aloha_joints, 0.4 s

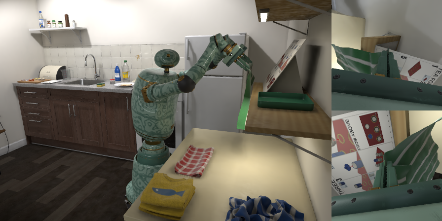R joints 120 30 -55 83 103 -126 -5, 652 -213 1254, 76 0 -65, -65 0 -76, 4. L joints 130 20 -71 77 104 -115 0, 656 114 1257, 77 0 -64, 64 0 77, 2. Torso joints 216. Base. Camera 709 -1559 1392, -35 90 -27, 94 35 -2
[2.268, 0.357, -1.246, 1.337, 1.813, -1.999, -0.006, 0.02, 2.091, 0.531, -0.957, 1.446, 1.802, -2.195, -0.096, 0.03, 0.216, 0.000, 0.000, 0.000]

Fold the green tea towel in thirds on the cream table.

[2.291, 0.342, -1.242, 1.305, 1.836, -2.020, -0.012, 0.00, 2.055, 0.557, -0.970, 1.517, 1.801, -2.184, -0.056, 0.00, 0.216, 0.000, 0.000, 0.000]
